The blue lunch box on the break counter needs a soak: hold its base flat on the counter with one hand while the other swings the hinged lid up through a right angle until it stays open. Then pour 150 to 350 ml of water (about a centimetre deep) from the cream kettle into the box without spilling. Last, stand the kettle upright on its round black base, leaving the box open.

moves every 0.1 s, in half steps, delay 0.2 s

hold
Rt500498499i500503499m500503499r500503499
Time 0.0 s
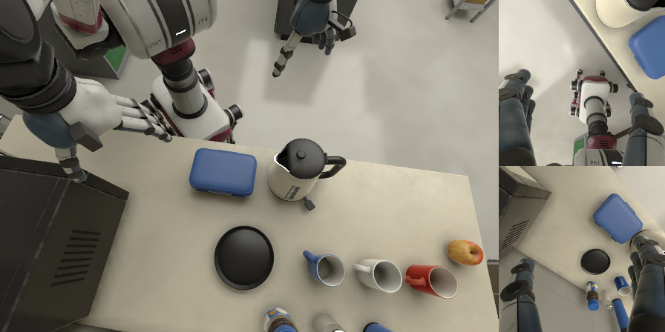C570 R444591289500600500579500561126t500425645i523574647m500574647r477574647e425555362 L531609361500600500421500439126t500576645i523426647m500426647r477426647e533563439

Rt500490494i500510495m500510495r500510495
Rt500481487i500520489m500520489r500520489
Rt500476482i500524484m500524484r500524484
Rt500480484i500519486m500519486r500519486
hold
Rt500494494
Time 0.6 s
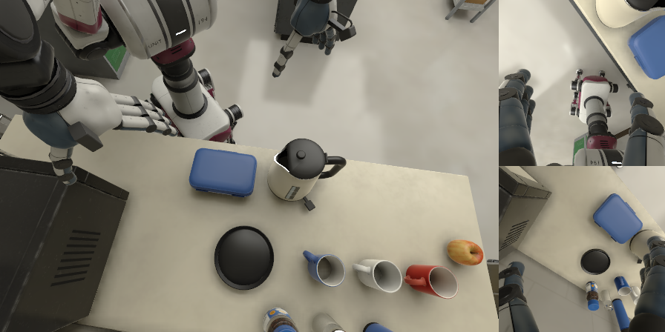C570 R444591289500600500579500561126t500410636i523591637m500591637r477591637e425555362 L531609361500600500421500439126t500576645i523426647m500426647r477426647e533563439

hold
Rt500501501i500499501m500499501r500499501 Lt500499500i500501500m500501500r500501500
R500508500501498499500t500504504i500494503m500494503r500494503 L494506497500498503500t500491500i500509500m500509500r500509500
R503522500503494494500 L488514490498498507500t500488500i500512500m500512500r500512500
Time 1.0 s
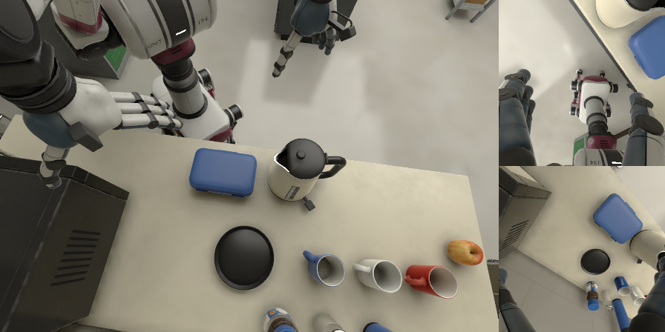C570 R444591289500600500579500561126t500398625i523601630m500601630r477601630e425555362 L531609361500600500421500439126t500575645i523426647m500426647r477426647e533563439

R506544500506488489500t500505504i500494503m500494503r500494503 L474530478495496513500t500489500i500511500m500511500r500511500
R510566499512482483500t500505504i500497502m500497502r500497502 L459544467494492520500t500492500i500511500m500511500r500511500
R514588501514474479500t500504504i500498501m500498501r500498501e493500490 L448558458492488524500t500493500i500511500m500511500r500511500
R517602501512470475500t500503503e494502484 L440568452490488528500t500494500i500510500m500510500r500510500e521534475
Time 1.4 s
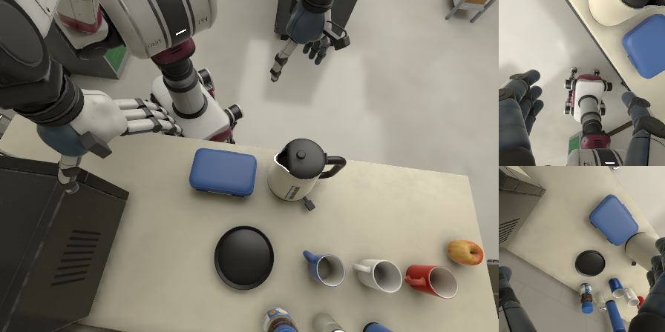C570 R446599289507600505574491567126t500403630i523593634m500593634r477593634e424555362 L525614357491600497423491436104t500563646i523440647m500440647r477440647e534565437

R518606505509470475500t500504502i500496502m500496502r500496502e491502484 L438574451489490529500t500494500i500504500m500504500r500504500e525540474
R518606508505470476500t500502501i500499500m500499500r500499500e489502483 L438576451488490528500t500493499i500503500m500503500r500503500e524542473
R519606512498470477500i500501500m500501500r500501500e492502486 L437578452488490525500t500499500e521542475
R521606516495470477500e489502485 L438580456486490524500t500489501i500509500m500509500r500509500
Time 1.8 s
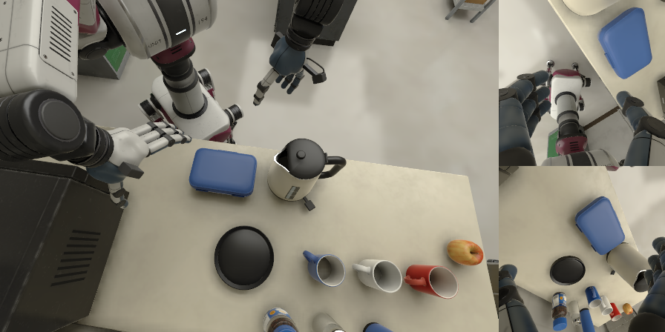C570 R450619290520597515557476579126t500407633i523590635m500590635r477590635e423555359 L514628347475596490431475432090t500557646i523449647m500449647r477449647e537570433

R519604521491472476500e488500487 L438582459484486518500t500497500i500501500m500501500r500501500
R515602525488474475500e481498482 L439584461481478512500t500491500i500504500m500504500r500504500
R504592531484478474500 L439580466479474506500t500500499i500497500m500497500r500497500e486494485
R490582536484484474500e407478461 L442572472480470502500e457464480
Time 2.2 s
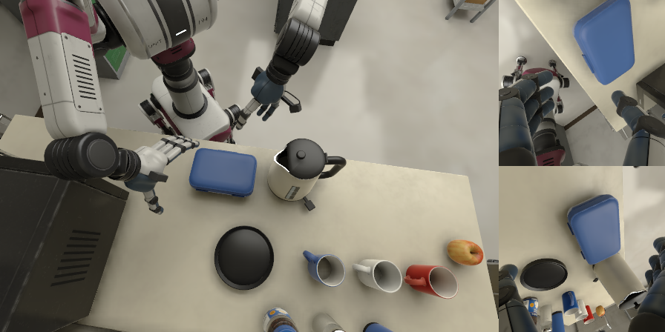C570 R454642294533593517533471590126t500407633i523592635m500592635r477592635e421556356 L500645337463590478442459430079t500550646i523453647m500453647r477453647e541579427

R481574539484488474500e330482428 L447566475480470499500e429442470
R477570543481488471500e284512405 L451560477482470498500e410438461
R477570546479490471500e282556402 L457558480483472496500e394446453
R480568549477490469500e302592413 L468548483486476497500e397460453
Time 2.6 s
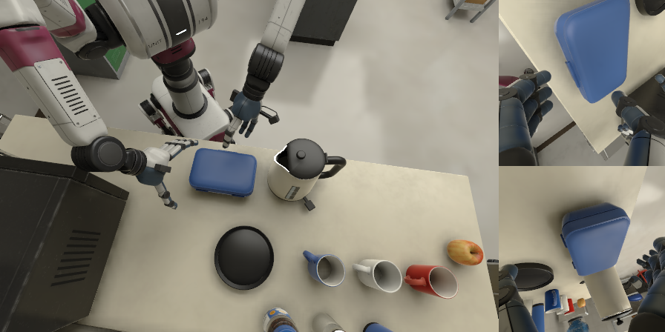C570 R452660302549586512517477596126t500407633i523592635m500592635r477592635e401553346 L488660331468585459458448426081t500550645i523451647m500451647r477451647e532573422

R478568550479490468500e329620427 L478536488489482497500e417476463
R480558540483494472500 L486522491492488497500
R486542529487496480500
R492524518492498488500
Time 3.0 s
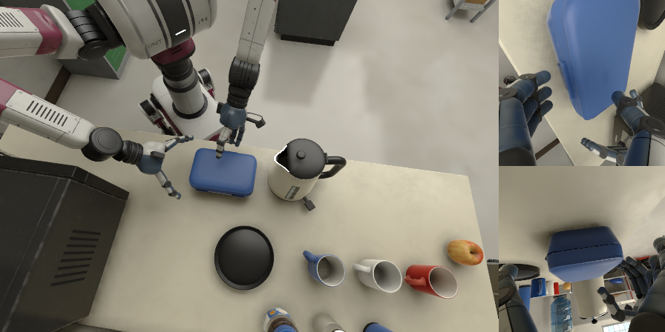C570 R448675313568573503505492600126t500407633i523592635m500592635r477592635e353577325 L481670327477581446469442425082t500551645i523451647m500451647r477451647e510565411

hold
hold
hold
R510508499501500501500t500502502i500496502m500496502r500496502 L500502500
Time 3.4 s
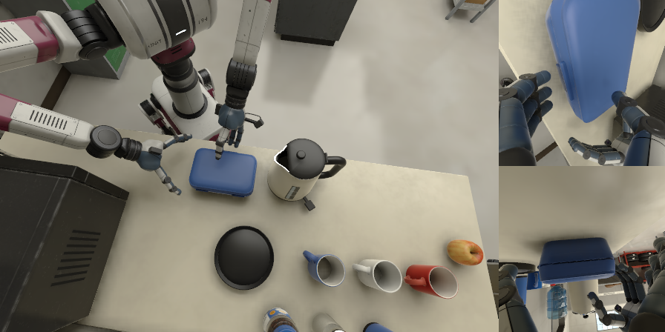C570 R447678315572569501503495600126t500407633i523592635m500592635r477592635e347584323 L481670327478581445469441425082t500551645i523451647m500451647r477451647e509564411

R521516499 L500506497
R531518498t500503503i500497502m500497502r500497502 L499514493
R533518497t500501501 L498518489
R531516498t500509505i500495503m500495503r500495503 L498516486
